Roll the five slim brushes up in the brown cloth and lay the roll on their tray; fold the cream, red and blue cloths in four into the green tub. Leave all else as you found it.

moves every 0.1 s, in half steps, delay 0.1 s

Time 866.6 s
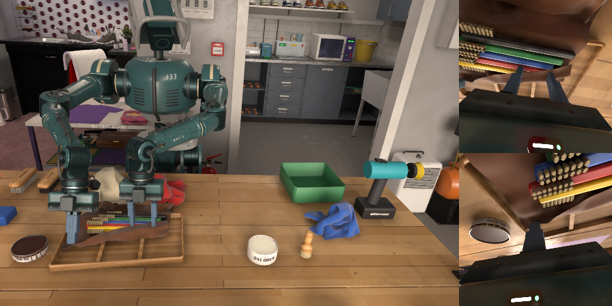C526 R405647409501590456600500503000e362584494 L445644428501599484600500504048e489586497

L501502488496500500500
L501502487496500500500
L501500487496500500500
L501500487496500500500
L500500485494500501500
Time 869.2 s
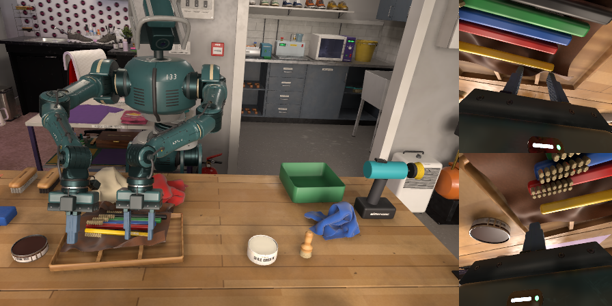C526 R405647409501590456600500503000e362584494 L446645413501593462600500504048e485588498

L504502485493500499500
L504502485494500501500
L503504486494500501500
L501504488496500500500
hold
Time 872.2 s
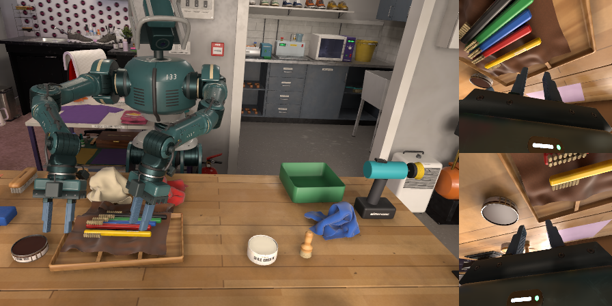C526 R399637406502587450600500503040e355579495 L446633412477594474576500435031e486584497

L495500509501526493497
L492502508500526491500
L492504508500526489500
L491506508496528486500
L489506509495528485500
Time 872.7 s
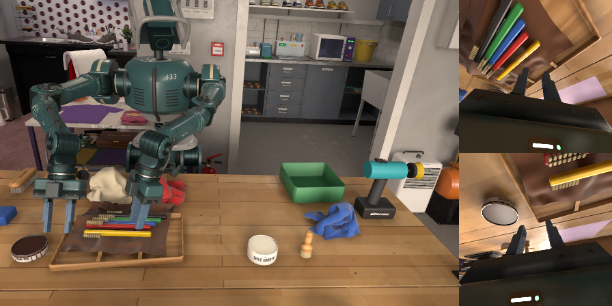C526 R399637406502587450600500503040e355579495 L444634415479596480557495418028e479583498

L489506509496528482500
L489504509496528482500
L489506509495528483500
L488506507494528481500
L488506507495524483500
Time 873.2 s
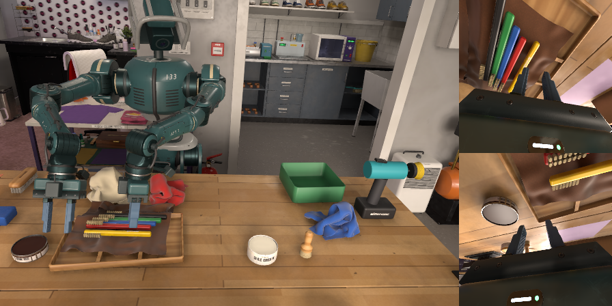C526 R399637406502587450600500503040e355579495 L441635417489597480531484406028e475583498

L488504507495522485500
L492506508496522486500e504494498
L490506507496520486500
L493504505497516488500
L491502504497512493500
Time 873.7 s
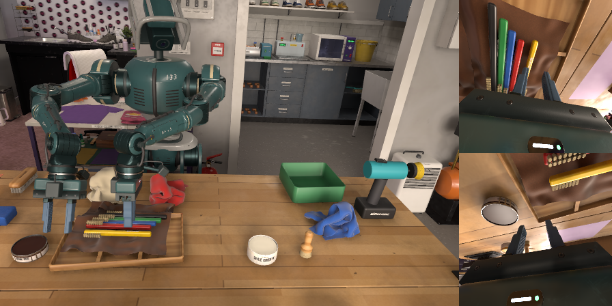C526 R399637406502587450600500503040e355579495 L438637419499597477508477403028e474582498

L498502501498506496500
hold
hold
hold
L499506503500500500496
L499514503500500500493
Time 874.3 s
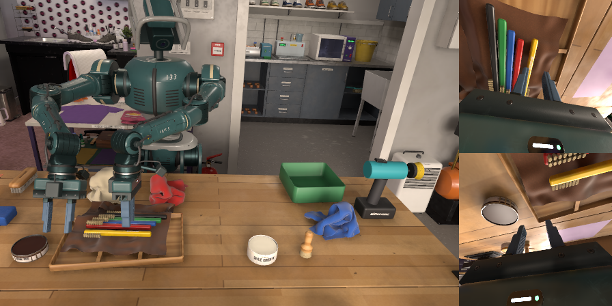C526 R399637406502587450600500503040e355579495 L438637419501597476504476403028e474582498

L499518503500498500500
L499520503
L498518501500498500500
L498516501
hold
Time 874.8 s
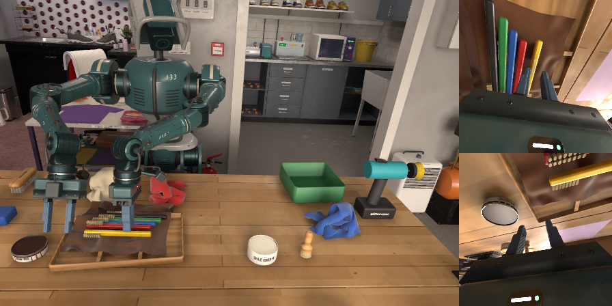C526 R399637406502587450600500503040e355579495 L438642420501597476505476403021e474585498

L500502500500500500497
hold
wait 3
L500502500
L500506500
L500512500
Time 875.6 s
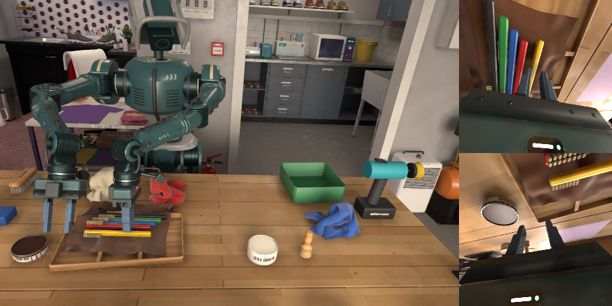C526 R399637406502587450600500503040e355579495 L437643420501597476505476403018e474585498

L500512500
L500512500
L501512502
L501512502
L502508499
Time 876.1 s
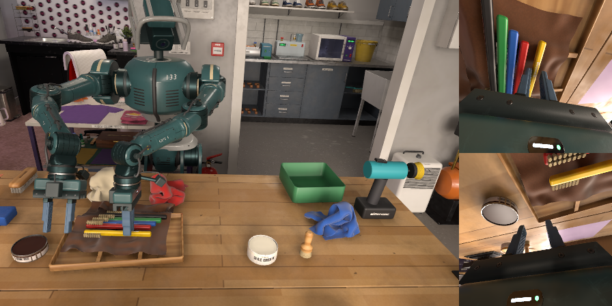C526 R399637406502587450600500503040e355579495 L437646420501597476505476403018e474587498

hold
hold
hold
L500500500500500500495
hold
L500500500500500500495
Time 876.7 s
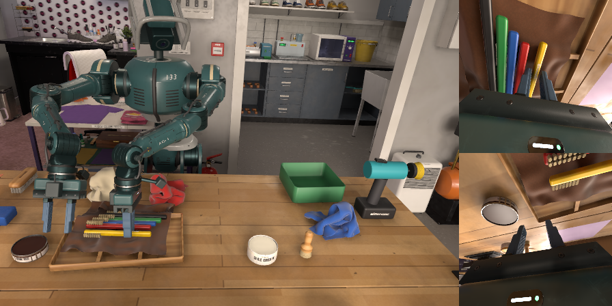C526 R399637406502587450600500503040e355579495 L437647420501597476505476403016e473588499

L500500500500500500495
hold
L500502500500500500496
hold
L500502500500500500504
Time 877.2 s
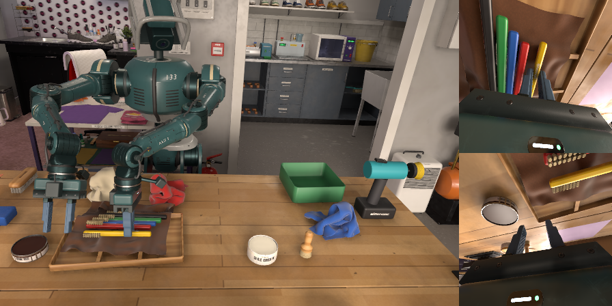C526 R399637406502587450600500503040e355579495 L437647420501597476505476403013e473587499

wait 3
L500496500
L500490500501500502500
L500482500502500504500
L499480503502500504500
L499482503502500504500
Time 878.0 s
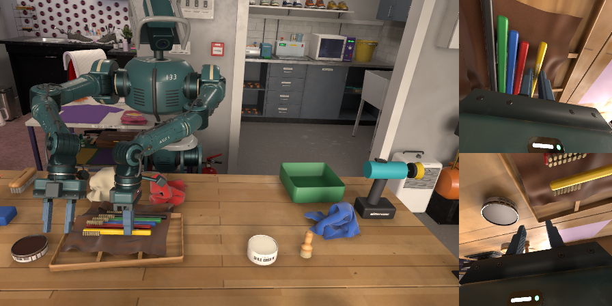C526 R399637406502587450600500503040e355579495 L437645420500597477505477403012e474587498

L499484503502502504500
L498488505502502504500
L498492510504500505500
L496494517504502505500
L495494519504502505500
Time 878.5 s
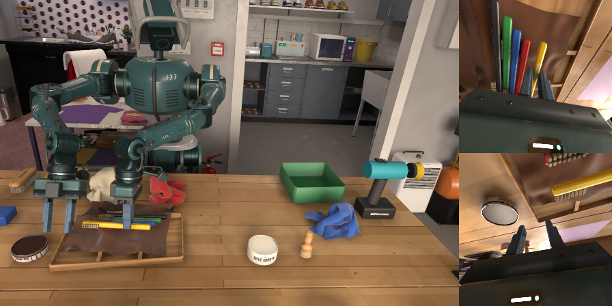C526 R399637406502587450600500503040e355579495 L437641422496598479505479402012e478585498

L495496519506502504500
L495498519
L496500517505502502500
L497502514
L499504512504500500500
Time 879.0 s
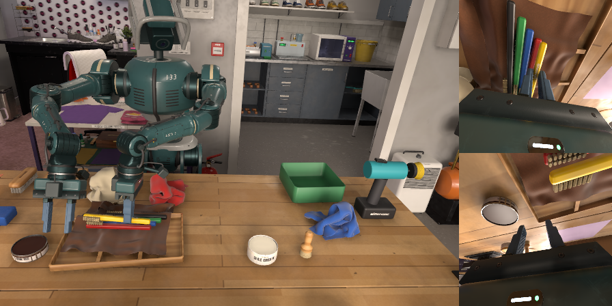C526 R399637406502587450600500503040e355579495 L436640426493598482504482402012e483585497

L498504510
L497504508503502501500
L499502507
L500502504502500499500
hold
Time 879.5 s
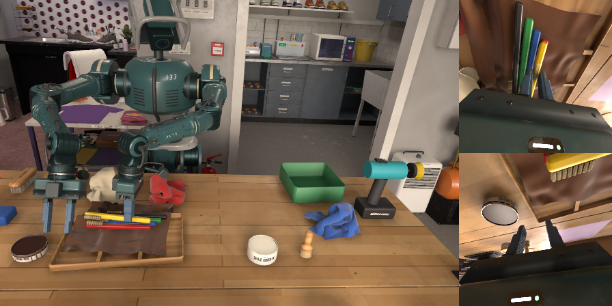C526 R399637406502587450600500503040e355579495 L435641429492599486503486401012e485586497

hold
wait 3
L500502500
L500504500
L500506500
hold
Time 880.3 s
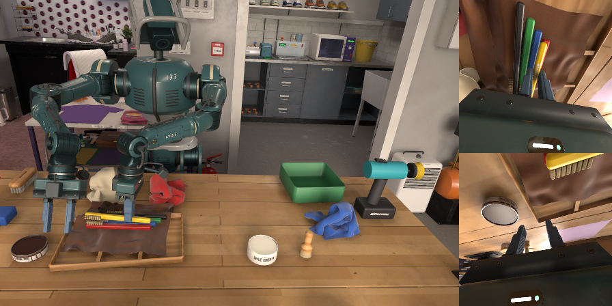C526 R399637406502587450600500503040e355579495 L435642429493599486503486401012e484586497

L500504500
L500504500
L500504500
L500500500
hold
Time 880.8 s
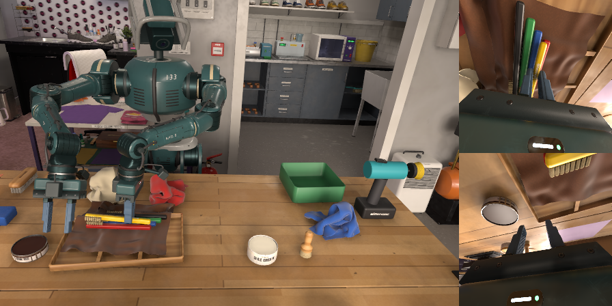C526 R399637406502587450600500503040e355579495 L435643429493599486503486401012e484587497

hold
hold
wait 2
L500500500500500500510
hold
hold
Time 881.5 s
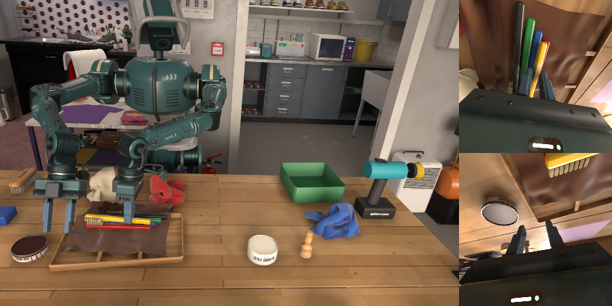C526 R399637406502587450600500503040e355579495 L435643429493599486503486401021e484587497

hold
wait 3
L500500500500500500495
hold
hold
L500500500500500500503
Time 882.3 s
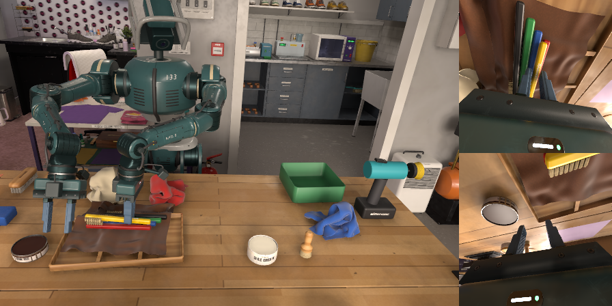C526 R399637406502587450600500503040e355579495 L435643429493599486503486401017e484587497

hold
hold
L500496500
L500492500
L503484501
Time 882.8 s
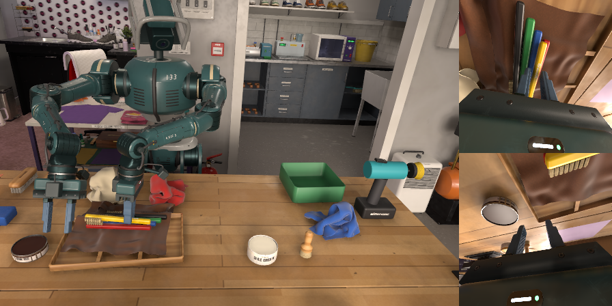C526 R399637406502587450600500503040e355579495 L435642429493599486503486401020e484586497

L503478501
L504478500
L504482500
L511488504
L517492508501500497500
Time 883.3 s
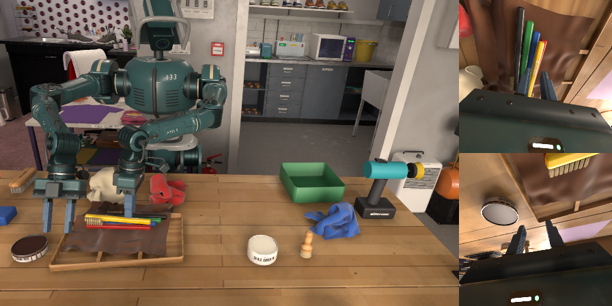C526 R399637406502587450600500503040e355579495 L436637430493599486503486401020e486584497

L527496512503500497500
L537498514504500494500
L547500517506498493500
L549498518506498493500
L546498519507500495500
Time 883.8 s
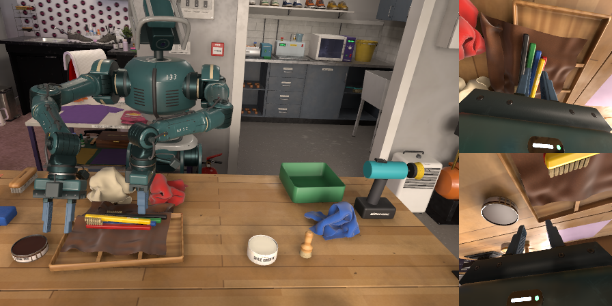C526 R399637406502587450600500503040e355579495 L446636434497599489504489401020e494584498

L540500517507500495500
L533502516505500498500
L525506513504500500500
L523508512504500500500
L521512513504500500500e519498503
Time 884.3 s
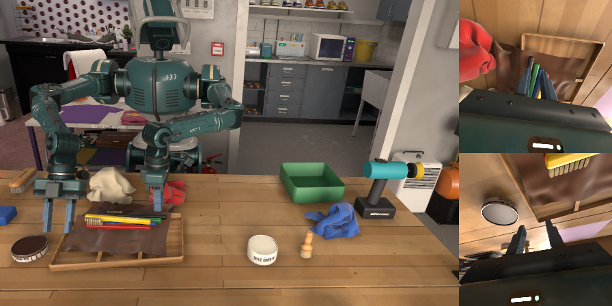C526 R399637406502587450600500503040e355579495 L455637438500600494504494400020e503584499

L516512512504500498500
L515510509502500499500
L509508505
hold
hold
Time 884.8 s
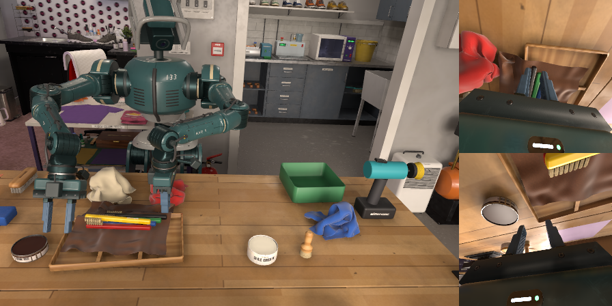C526 R399637406502587450600500503040e355579495 L459639440500600496503496400020e507585500

hold
L500502500
L500506500502498499500
L501510502
L501512502
L500512500
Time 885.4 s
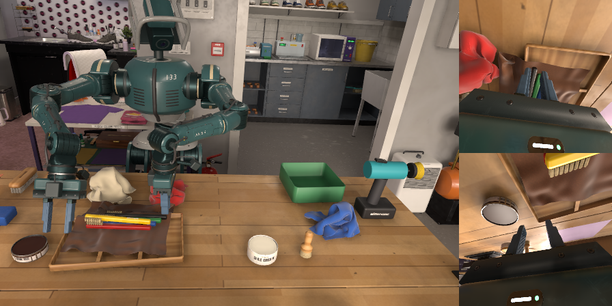C526 R399637406502587450600500503040e355579495 L459641440500600497504497400020e507585500

L500512500498498501500
L501510502
L501510502
L500512500
L500512500
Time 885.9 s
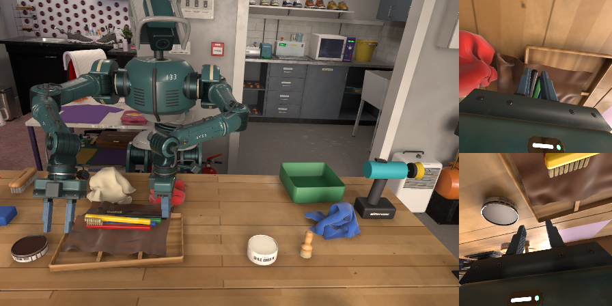C526 R399637406502587450600500503040e355579495 L459644441500600496505496400020e507587500

L500510500
L500508500
L500506500
L500504500
hold
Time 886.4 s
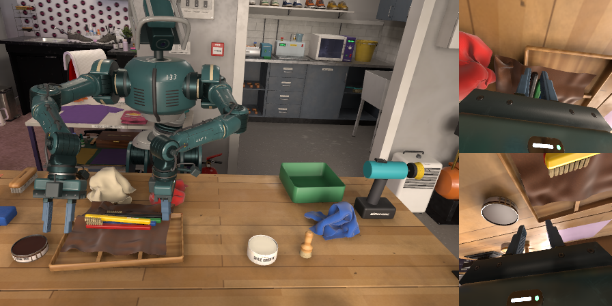C526 R399637406502587450600500503040e355579495 L459646441500600496505496400020e507588500

hold
hold
hold
L500500500500500500493
hold
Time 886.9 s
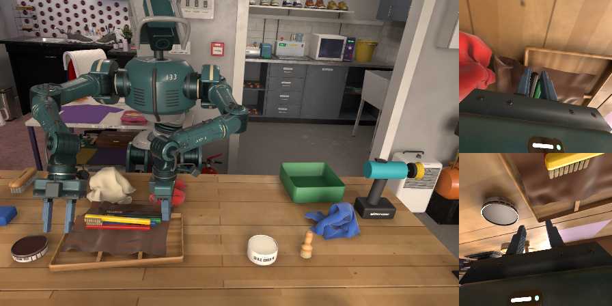C526 R399637406502587450600500503040e355579495 L459646441500600496505496400020e507588500

L500500500500500500493
L500500500502500499495
hold
L500500500500500500495
hold
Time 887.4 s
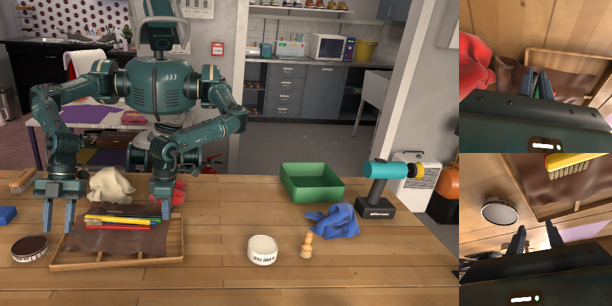C526 R399637406502587450600500503040e355579495 L459646441500600497505497400013e507588500

hold
hold
L500498500
L500496500499500503500
L498492501500500504500
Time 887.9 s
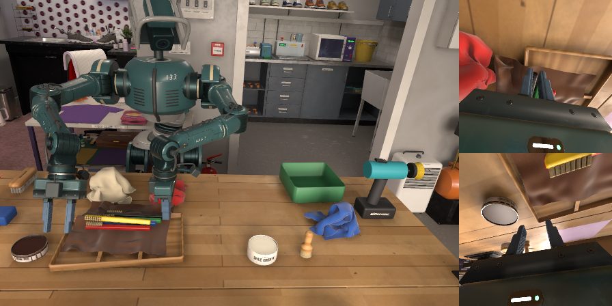C526 R399637406502587450600500503040e355579495 L459646441500600496505496400012e507588500

L499492503
L501490502499500503500
L500490500500500504500
L499492498
L499492498499500503500
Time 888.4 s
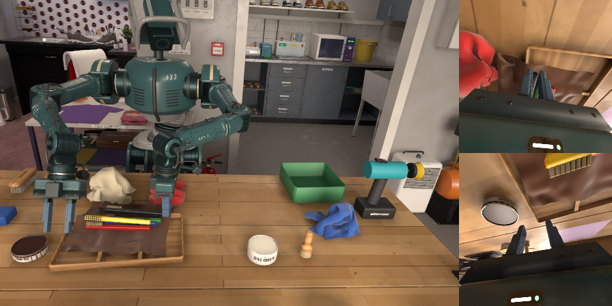C526 R399637406502587450600500503040e355579495 L459644441496600496505497400012e509588501

L497490499500500504500
L498490501
L498492501501500502500
L497494499499500503500
hold
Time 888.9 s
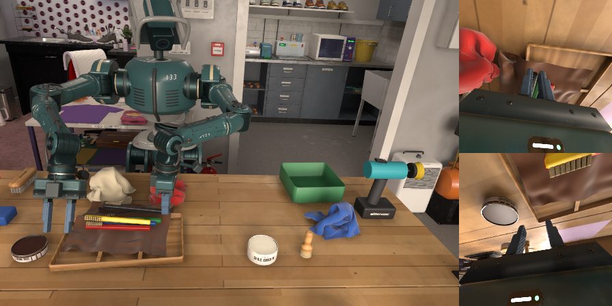C526 R399637406502587450600500503040e355579495 L458642441494600496505497400012e509587501

hold
hold
L496500495
L489500490
L485498485498502501500
L486498484496502500500
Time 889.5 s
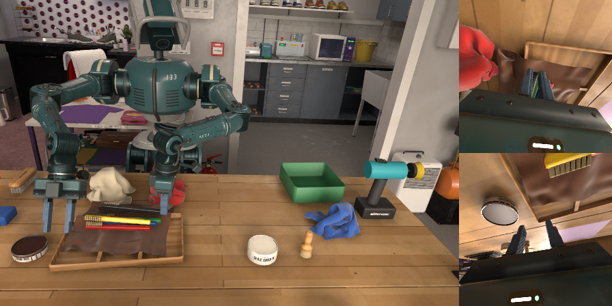C526 R399637406502587450600500503040e355579495 L457641440493600496506496400012e508587501

L490500487
L493502488
L493504490497500499500
L495504489
L496504491
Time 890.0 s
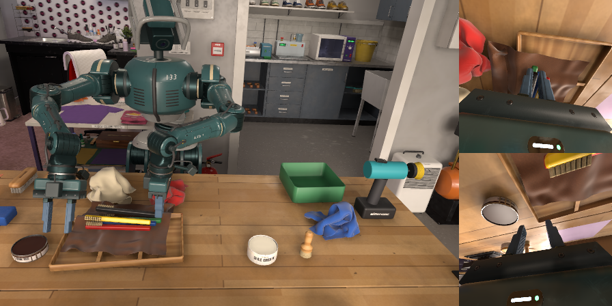C526 R399637406502587450600500503040e355579495 L455641436493600494505494400012e504587499

L497502493498502501500
hold
L499500498500500500500
hold
hold
